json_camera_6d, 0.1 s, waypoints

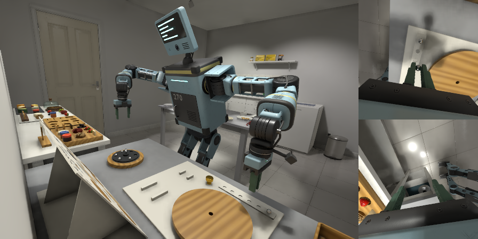R -399 -19 1206, -5 97 25, 77 -12 62, 70. L 256 229 582, -5 97 25, -73 14 -67, 15. Base. Camera 1237, 5 -97 -25
{"right": {"position": [-0.399, -0.019, 1.206], "rotation": [-0.631, -0.223, 0.744, 0.775, -0.119, 0.621], "gripper": 0.070}, "left": {"position": [0.256, 0.229, 0.582], "rotation": [0.681, 0.210, -0.702, -0.731, 0.136, -0.669], "gripper": 0.015}, "base": [0.000, 0.000, 0.000]}

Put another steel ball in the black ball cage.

{"right": {"position": [-0.399, -0.019, 1.206], "rotation": [-0.631, -0.223, 0.744, 0.775, -0.119, 0.621], "gripper": 0.070}, "left": {"position": [0.175, 0.209, 0.631], "rotation": [0.681, 0.214, -0.701, -0.731, 0.137, -0.668], "gripper": 0.010}, "base": [0.000, -0.001, 0.000]}
